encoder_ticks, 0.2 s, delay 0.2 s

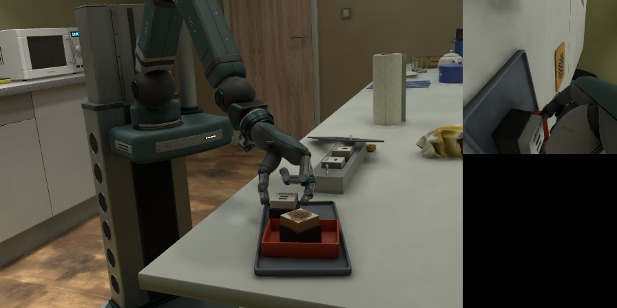R joints 5 28 119 -22 -58, 648 -67 47, 43 -55 -72, 79 62 0, 34, tips 15 13 125, 15 80 125, 6 43 73. Torso joints 470. Base. Camera 1216 -565 318, -80 55 -24, 58 81 -8
2099,2369,3400,1799,1388,34,15,13,125,15,80,125,6,43,73,470,0,0,2048

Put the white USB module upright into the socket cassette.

2105,2352,3356,1918,1479,34,15,12,125,15,81,125,6,43,74,470,0,0,2048
